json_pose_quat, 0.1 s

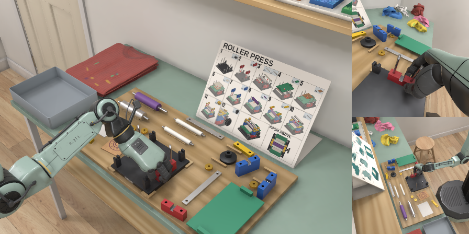R 563 11 62, 24 5 -97, 23 -97 1, 14, tips 20 40 148, 31 73 150, 8 73 149, -14 51 67. Base. Camera 174 -765 965, 40 67 -62, 84 -54 -4
{"arm": {"position": [0.563, 0.011, 0.062], "rotation": [0.010, -0.986, -0.116, -0.123], "gripper": 0.014, "thumb": [0.020, 0.040, 0.148], "index": [0.031, 0.073, 0.150], "middle": [0.008, 0.073, 0.149], "ring": [-0.014, 0.051, 0.067]}, "base": [0.000, 0.000, 0.000]}

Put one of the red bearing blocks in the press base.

{"arm": {"position": [0.563, 0.011, 0.061], "thumb": [0.020, 0.039, 0.148], "index": [0.031, 0.074, 0.150], "middle": [0.008, 0.074, 0.149], "ring": [-0.014, 0.050, 0.068]}, "base": [0.000, 0.000, -0.001]}
